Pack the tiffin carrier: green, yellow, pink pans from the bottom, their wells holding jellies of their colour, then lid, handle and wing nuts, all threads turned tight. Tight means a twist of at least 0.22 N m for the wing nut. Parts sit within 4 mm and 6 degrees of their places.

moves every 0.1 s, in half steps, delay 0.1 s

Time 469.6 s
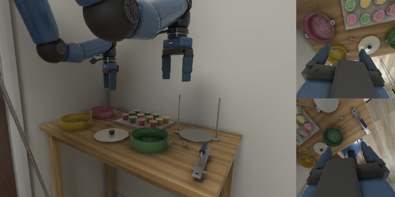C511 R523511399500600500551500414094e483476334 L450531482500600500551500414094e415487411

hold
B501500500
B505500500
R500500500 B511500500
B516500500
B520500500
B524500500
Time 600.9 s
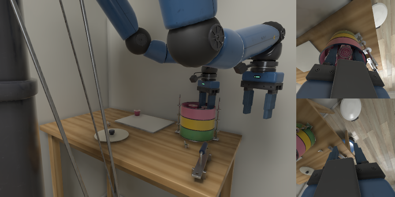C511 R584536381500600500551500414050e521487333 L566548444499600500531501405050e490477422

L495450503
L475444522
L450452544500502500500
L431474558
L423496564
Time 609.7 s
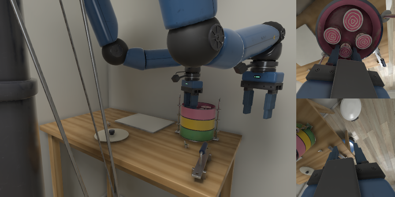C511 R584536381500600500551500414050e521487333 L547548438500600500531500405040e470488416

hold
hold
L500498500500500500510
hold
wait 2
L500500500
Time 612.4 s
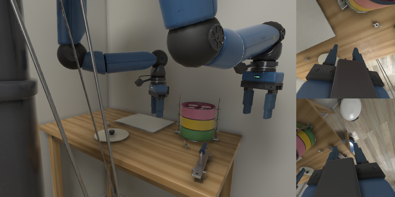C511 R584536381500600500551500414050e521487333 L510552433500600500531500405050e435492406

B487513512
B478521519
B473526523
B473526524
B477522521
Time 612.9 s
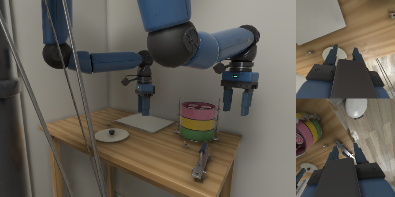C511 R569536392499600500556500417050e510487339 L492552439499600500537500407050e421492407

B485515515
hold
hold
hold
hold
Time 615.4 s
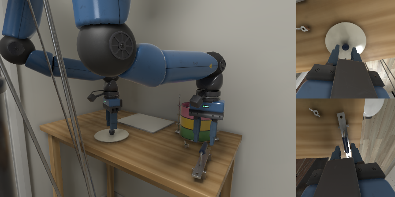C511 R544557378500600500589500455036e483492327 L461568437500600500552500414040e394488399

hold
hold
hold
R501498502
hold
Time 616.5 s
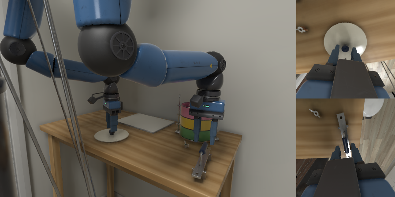C511 R544557378500600500589500455036e483492327 L461571436500600500551500414040e395489399

hold
L500502500
hold
hold
L500500500500500500460
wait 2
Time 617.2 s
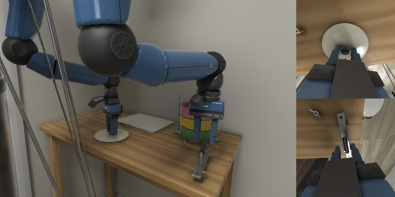C511 R544557378500600500589500455036e483492327 L461574436500600500551500414040e395489400

hold
hold
hold
L500494500
L500474500
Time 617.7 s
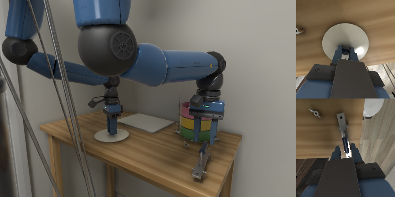C511 R544557378500600500589500455036e483492327 L461574436500600500551500414025e395489400

L504452499
L518430497
L540416497
L562418495
R500500500 L577430493
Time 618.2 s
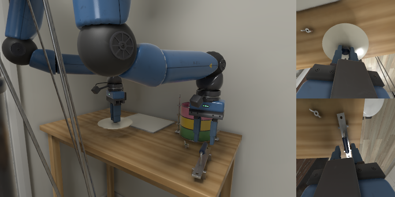C511 R544557378500600500589500455036e483492327 L467557436500600500551500414025e395489401

L588442493500498500500
L593450491
L595454490
L595456490
L597454489
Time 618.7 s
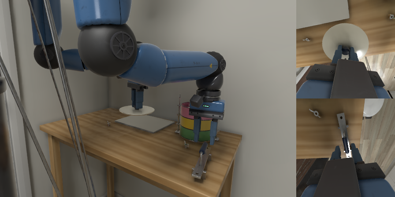C511 R544557378500600500589500455036e483492327 L492543433500600500552500415025e413492410

L597454489
L596456492
L596456492499498498500
L595454490
L595454490
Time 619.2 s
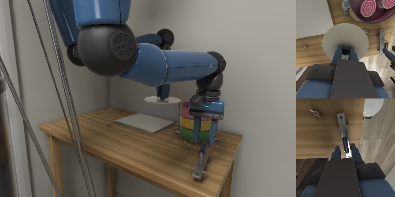C511 R544557378500600500589500455036e483492327 L518531431500600500553500415025e439489416

L593454491
L594456493
L596456503500498500500
L592462515
L578480538
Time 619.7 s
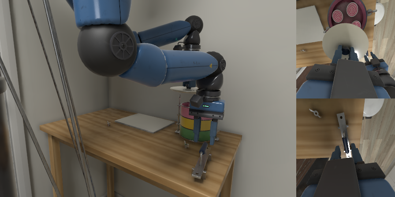C511 R544557378500600500589500455036e483492327 L545519430499600500554500416025e465478418

L558506554
L535546551
L516578535
L503578518
L500558504501498497500
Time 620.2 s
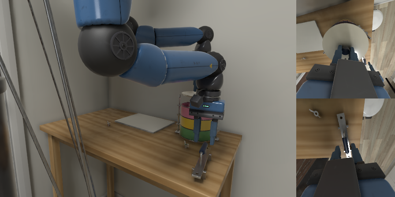C511 R544557378500600500589500455036e483492327 L556529441499600499554500416025e478466424

L498530501
L497510499
hold
hold
hold
hold
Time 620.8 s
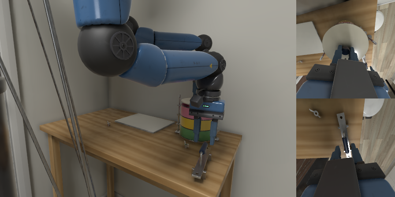C511 R544557378500600500589500455036e483492327 L556535441500600500555500416025e479466424

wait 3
R499502498 L498508501
R499508496 L498518501
R499526496 L500518500
R499542498 L500514500
R500538500 L500508500
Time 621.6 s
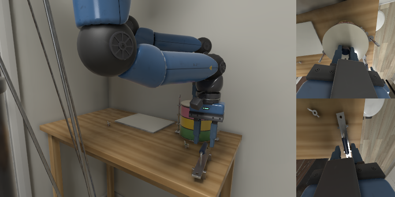C511 R544560377500600500589500455036e483492327 L556538441500600500555500416025e479466425

R500526500
R500514500
hold
hold
hold
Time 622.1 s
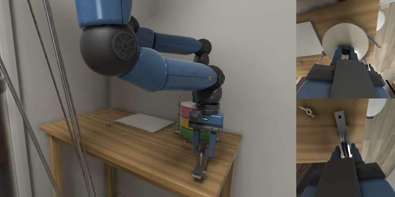C511 R544566377500600500589500455036e484492328 L556539441500600500555500416025e479466425

R498498501499500498464 L500500500500500500515
hold
R500500500
hold
hold
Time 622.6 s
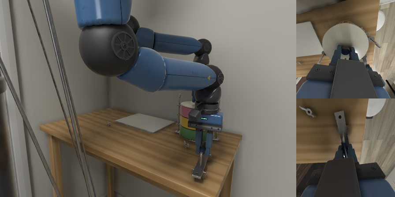C511 R544566377501600500589499455016e484492327 L556539441500600500555500416036e479465425

hold
R500488500 L499486498
R500466500 L497460499500496500500
R499440509500490500500 L479448495500488500500
R501420523500474500500 L444454490500476500500
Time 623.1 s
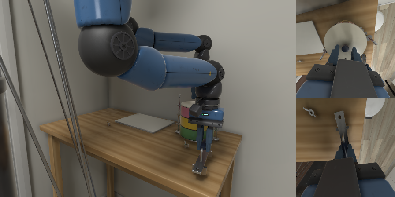C511 R544561378500600500590500456015e483492327 L556534441500600500557500418040e478467424

R502416538500456500500 L417472486500466500500
R504424548498444501500 L402490487498462501500
R505438556498436501500 L397506496499462503500
R506448558500434500500 L397516506501464502500
R508456557501436502500 L400522518501462502500
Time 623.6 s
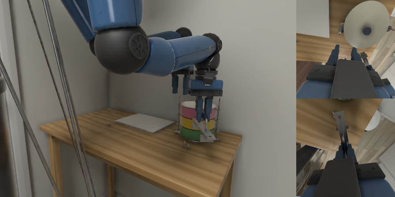C511 R545541390500600499600500503015e488491333 L532530439500600500580500439040e458482421

R507460555501436502500 L403526528498462501500
R505462556500436500500 L407528532498464501500
R505462556502436499500 L408528534501464502500
R505462556502434499500 L407528537501462502500
R505464556500434500500 L408528539500462500500
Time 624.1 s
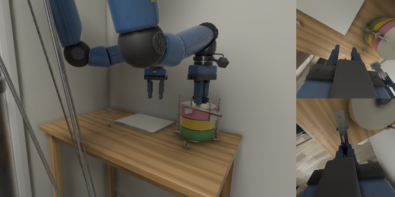C511 R547531405500600500580500561015e497489344 L506537447500600500596500471040e435490418

R506462558500440500500 L410528538500464500500
R508460564500452500500 L412530537501464502500
R512458573500468500500 L409530536501464502500
R515458582500486500500 L409528536503464501500
R522470588 L410528538503462501500
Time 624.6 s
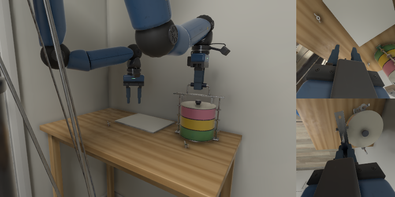C511 R550520423500600499546501589015e504482358 L481545457500600499600500506040e418492412

R533490588502500499500 L410530538500462500500
R531512567 L413534537500464500500
R519530538 L417542535501464502500
R508532514 L426554530501464502500
L439568524503464501500
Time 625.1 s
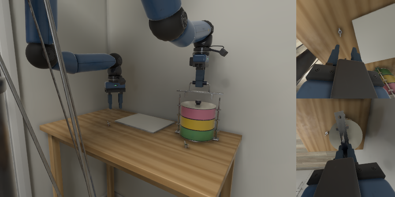C511 R556522441500600500545500589015e513470374 L457555468500600499591500541040e410492404

L457572515503470501500
L478562509501478502500
L493542505500488500500
L501518502
hold
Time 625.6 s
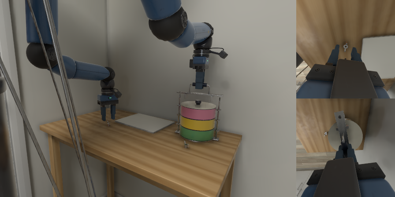C511 R556523441500600500545500589015e513470374 L449570470500600499581500559040e412492403

hold
hold
L499500498
hold
hold
R497498499
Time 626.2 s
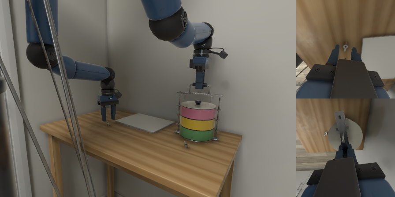C511 R556523441500600500545500589015e513470374 L450570470500600500581500559040e412492403

hold
hold
hold
R500502500498500501500 L500518500500500500490
R500506500499500503500 L500534500
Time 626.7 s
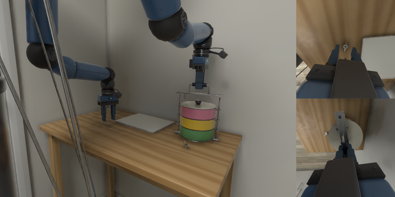C511 R556523441500600500545500589015e512471374 L450571471500600500581500559040e412492403

R498512501 L500532500
R500516500 L500522500
R499518498
R499516498 L499502498
R499510498
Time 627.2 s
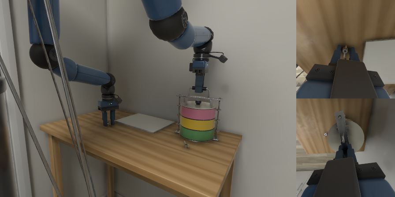C511 R556528441499600500545501589015e513470374 L450577471500600500581500559030e413492405

hold
hold
R500500500500500500521 L500500500500500500470
hold
hold
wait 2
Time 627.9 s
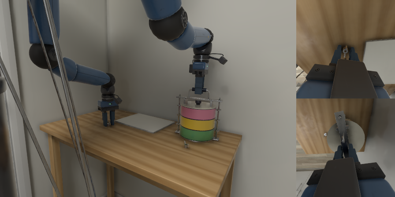C511 R556529441499600500545501589029e513470374 L450577470500600500581500559021e413492405

hold
R497494499 L500496500
R497474499 L500476500500498500500
R499452496500502500500 L502454499
R491442482500510500500 L517432495500494500500
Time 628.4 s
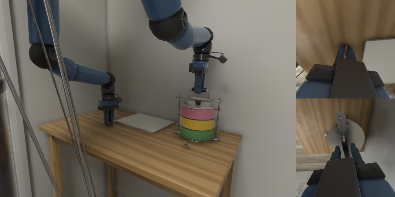C511 R556527441499600500545501589036e512471374 L450575471500600500581500559015e412492404

R480446461501520497500 L535420490500488500500
R468466435502526495500 L555422487500486500500
R461492419503530497500 L571432483500488500500
R459524419503530497500 L583444482500488500500
R462550431503532497500 L590454482500488500500
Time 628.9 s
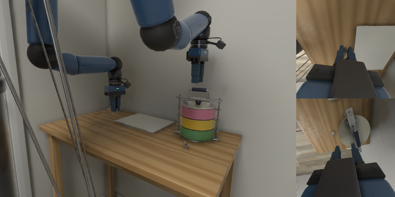C511 R549516428502600502561497579036e506480363 L461556468500600501575500566015e411492405

R469574450502532495500 L591458481498486501500
R477588464502530495500 L591460481497486499500
R481594475503530497500 L591460481499488498500
R484594483503532497500 L591460479499488498500
R486596486502530495500 L593460478499488498500
